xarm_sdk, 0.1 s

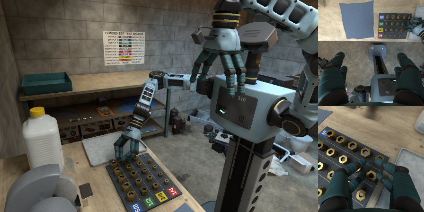R 582 -159 55, 55 32 -77, 50 -87 0, 18, tips 19 -17 131, 19 17 131, -19 18 131, -19 -18 131. L 443 158 452, 0 0 -100, 0 -100 0, 112, tips 19 66 131, 19 -66 131, -19 -66 131, -19 66 131. Base. Camera 819 489 581, -49 -78 -38, -86 52 5
right.set_servo_cartesian([581.8, -158.8, 54.7, -179.7, -39.9, 29.6])
right.set_gripper_position(137)
right.move_thumb(18.6, -17.2, 131.2)
right.move_index(18.6, 16.9, 131.0)
right.move_middle(-18.6, 18.4, 131.1)
right.move_ring(-18.6, -18.3, 131.1)
left.set_servo_cartesian([443.0, 157.6, 452.1, -180.0, 0.1, 0.0])
left.set_gripper_position(850)
left.move_thumb(18.6, 66.1, 131.0)
left.move_index(18.6, -66.1, 131.0)
left.move_middle(-18.6, -66.1, 131.0)
left.move_ring(-18.6, 66.1, 131.0)
base.move(0.0, 0.0, 0.0)

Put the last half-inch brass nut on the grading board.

right.set_servo_cartesian([581.5, -159.3, 47.3, -179.7, -39.8, 29.5])
right.set_gripper_position(140)
right.move_thumb(18.6, -17.4, 131.5)
right.move_index(18.6, 17.3, 131.1)
right.move_middle(-18.6, 14.1, 129.6)
right.move_ring(-18.6, -12.9, 129.7)
left.set_servo_cartesian([442.8, 157.4, 452.2, -180.0, 0.1, 0.0])
base.move(-0.1, 0.0, 0.0)
